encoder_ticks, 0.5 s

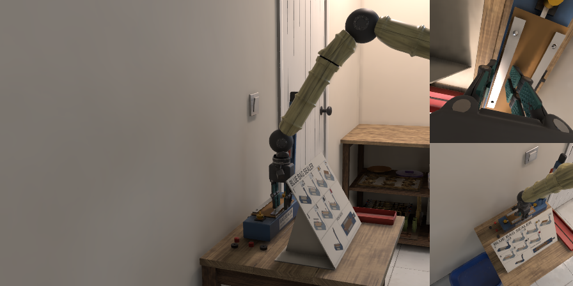R joints 120 38 -9 84 -19 -31 111, 690 -661 93, 0 0 -100, 73 -68 0, 30. Torso joints 758. Base. Camera 1432 1053 691, -27 -94 -19, -96 28 -3
3416,2482,1942,3005,1831,1694,3316,30,758,0,0,2048

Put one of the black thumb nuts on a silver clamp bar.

3415,2461,1979,2963,1816,1639,3260,36,758,0,0,2048
